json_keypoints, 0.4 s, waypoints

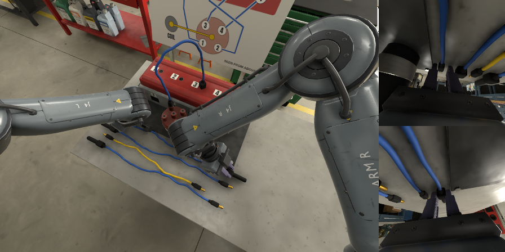R 314 -168 26, -37 -50 -78, 80 -60 0, 22. L 594 216 20, 42 44 -79, -76 65 -4, 24. Base. Head -10 64. Camera 221 -11 635, 43 -8 -90, -17 -98 0
{"right": {"points": [358.6, -108.2, 119.8, 297.1, -155.1, 25.7, 330.4, -180.1, 25.6]}, "left": {"points": [543.8, 162.7, 115.3, 577.7, 230.2, 19.5, 611.1, 201.8, 21.4]}, "base": [0.0, 0.0, 0.000], "head": [-0.175, 1.116]}

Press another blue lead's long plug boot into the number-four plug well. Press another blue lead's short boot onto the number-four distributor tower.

{"right": {"points": [358.4, -108.3, 120.0, 305.6, -161.7, 25.8, 321.6, -173.7, 25.8]}, "left": {"points": [543.9, 162.4, 115.7, 586.8, 222.1, 20.3, 602.0, 209.1, 21.2]}, "base": [0.0, 0.1, 0.000], "head": [-0.177, 1.116]}
